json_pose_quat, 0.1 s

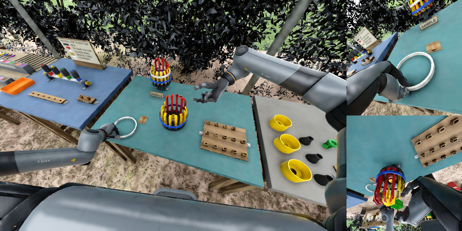R 546 -57 249, -27 96 0, -40 -11 -91, 24, tips 17 18 124, 26 74 125, 6 44 75, -13 40 66. L 407 378 9, 6 -2 -100, -93 -36 -5, 0, tips 15 -40 123, 24 -53 124, 6 -44 72, -13 -40 64. Base. Camera 124 8 622, 61 7 -79, 11 -99 0
{"right": {"position": [0.546, -0.057, 0.249], "rotation": [0.664, -0.705, 0.054, 0.244], "gripper": 0.024, "thumb": [0.017, 0.018, 0.124], "index": [0.026, 0.074, 0.125], "middle": [0.006, 0.044, 0.075], "ring": [-0.013, 0.040, 0.066]}, "left": {"position": [0.407, 0.378, 0.009], "rotation": [0.007, -0.824, 0.565, -0.031], "gripper": 0.000, "thumb": [0.015, -0.040, 0.123], "index": [0.024, -0.053, 0.124], "middle": [0.006, -0.044, 0.072], "ring": [-0.013, -0.040, 0.064]}, "base": [0.000, 0.000, 0.000]}

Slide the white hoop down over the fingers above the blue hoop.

{"right": {"gripper": 0.025, "middle": [0.006, 0.044, 0.074], "ring": [-0.013, 0.040, 0.067]}, "left": {"rotation": [0.008, -0.824, 0.565, -0.031], "thumb": [0.019, -0.056, 0.117], "index": [0.023, -0.038, 0.117], "middle": [0.006, -0.044, 0.069], "ring": [-0.013, -0.040, 0.061]}, "base": [0.000, 0.000, 0.001]}
